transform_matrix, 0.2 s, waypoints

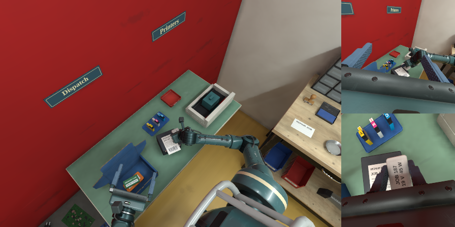R 499 -308 121, 54 -21 -81, -34 -94 2, 43. L 400 25 449, 52 -85 -7, -85 -51 -14, 110. Base. Camera 192 82 1141, 35 -39 -85, -73 -68 0
right matrix: 0.769 -0.340 0.541 0.499 -0.268 -0.940 -0.210 -0.308 0.580 0.016 -0.814 0.121; gripper: 0.043
left matrix: -0.081 -0.851 0.520 0.400 -0.130 -0.508 -0.852 0.025 0.988 -0.136 -0.070 0.449; gripper: 0.110
base: 0.000 0.000 0.000

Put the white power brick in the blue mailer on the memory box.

right matrix: 0.781 -0.295 0.551 0.502 -0.234 -0.955 -0.181 -0.251 0.580 0.012 -0.815 0.120; gripper: 0.036
left matrix: -0.081 -0.851 0.519 0.400 -0.130 -0.508 -0.852 0.025 0.988 -0.136 -0.070 0.448
